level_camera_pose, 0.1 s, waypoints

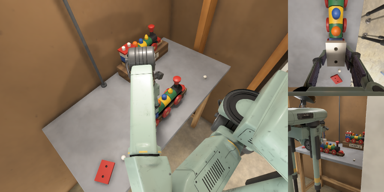R -28 521 323, 0 100 0, 73 0 -68, 49. Base. Camera 667, -7 81 59, 100 9 0
R493630331500600500573500432049 B500500500

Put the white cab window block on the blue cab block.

R493633331500600500572500431039
